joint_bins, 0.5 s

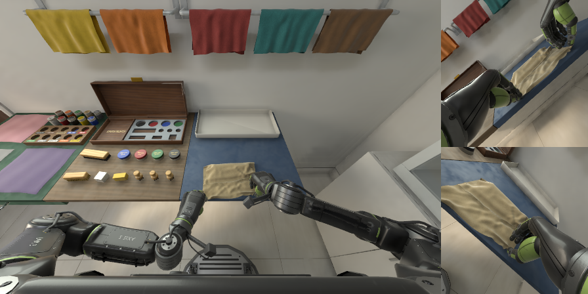R joints 27 50 -63 133 10 -74 62, 368 -141 830, 7 2 -100, 97 21 7, 15, tips 15 31 124, 21 61 125, 4 62 125, -13 63 122, -28 64 109. L joints 33 43 -101 132 -42 -80 91, 326 68 827, 48 -12 -87, -84 23 -50, 0, tips 15 -47 124, 24 -49 125, 5 -46 125, -13 -47 122, -28 -49 109. Torso joints 438. Base. Head 0 49. Camera 99 0 1404, 66 0 -75, 0 -100 0

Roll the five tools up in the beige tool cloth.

128 128 128 128 128 128 128 42 128 128 128 128 128 128 128 128 128 128 128 128 128 128 128 128 128 128 128 128 128 128 0 128 128 128 128 128 128 128 128 128 128 128 128 128 128 128 128 128 128 128 128 128
